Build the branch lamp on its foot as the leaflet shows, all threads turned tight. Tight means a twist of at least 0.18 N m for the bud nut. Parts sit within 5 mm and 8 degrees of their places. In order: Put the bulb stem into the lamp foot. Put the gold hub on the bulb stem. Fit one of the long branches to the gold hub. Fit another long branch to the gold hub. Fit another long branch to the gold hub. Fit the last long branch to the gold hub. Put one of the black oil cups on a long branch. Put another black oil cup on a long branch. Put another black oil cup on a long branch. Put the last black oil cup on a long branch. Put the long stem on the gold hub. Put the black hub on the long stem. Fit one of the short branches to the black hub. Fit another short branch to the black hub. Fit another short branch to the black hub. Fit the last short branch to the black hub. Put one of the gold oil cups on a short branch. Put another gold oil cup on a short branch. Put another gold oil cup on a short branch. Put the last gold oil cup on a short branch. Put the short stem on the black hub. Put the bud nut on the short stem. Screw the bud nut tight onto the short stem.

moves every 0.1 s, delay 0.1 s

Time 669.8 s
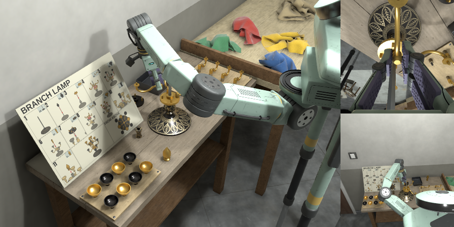C541 R492708530523597504482500598015e525660451

hold
hold
hold
R501500499
R501502498
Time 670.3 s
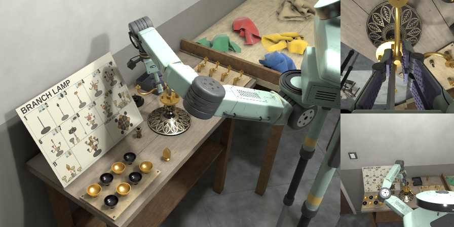C541 R492709530523597504482500598015e525661450

R501504497
R501505496
R502504496
R501503496
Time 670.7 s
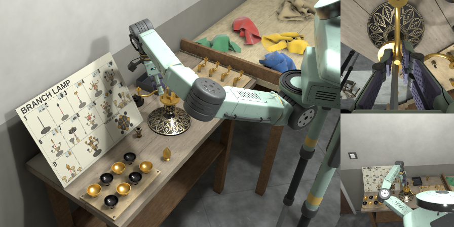C541 R493711528524597504482500598015e525661449

R500504498
R500505499
R500505500
R500505500
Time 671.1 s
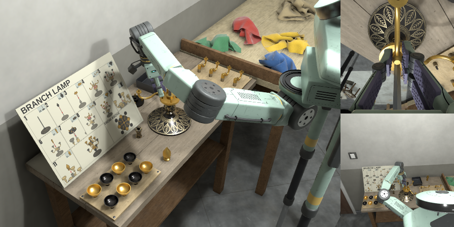C541 R493713528524597504482500598015e525662448

R500506500
R500506500
R500505500501500500500
R500506500
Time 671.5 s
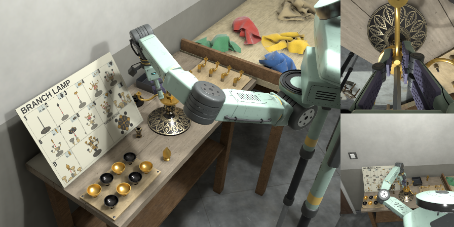C541 R493715528523597505482499598015e525663448

R500505500
hold
hold
R500500500
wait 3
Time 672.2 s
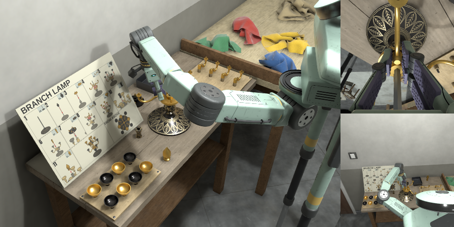C541 R493716527523597505482499598015e525664447

R500500500500500500511
hold
hold
hold
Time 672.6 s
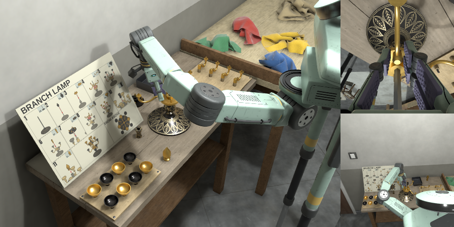C541 R493716527523597505482499598026e525664447

R500498500
R498492500
R496484501500499501500
R493474505499497503500
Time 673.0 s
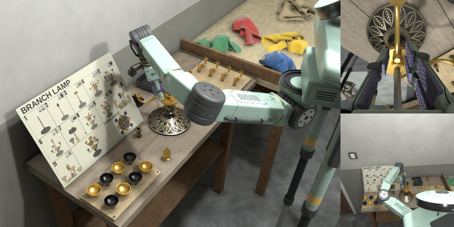C541 R492713528523597506482499598026e525662448

R493468513498493507500e502481514
R495468529496488512500e498483523
R500474544494483516500e493488534
R507484555492480519500e490492545
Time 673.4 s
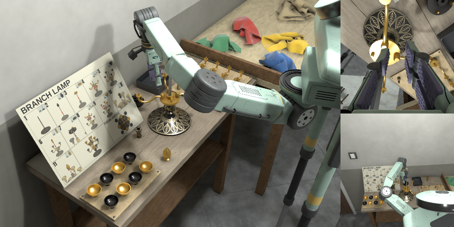C541 R490700539507600503466500594026e525656457

R513493560491480519503e492491555
R518502559490481517503e493493563
R523508559489481516500e496498571
R526514555489481515500e502499574
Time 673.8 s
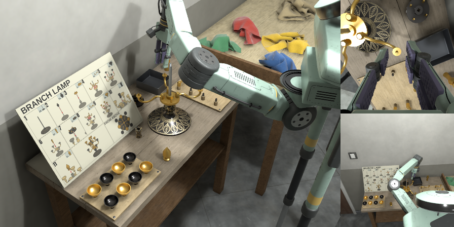C541 R497700563483598486441501580029e522653483

R528519552489482514500e509501576
R529525547489484512500
R530531542489486510500
R528537532491488508500
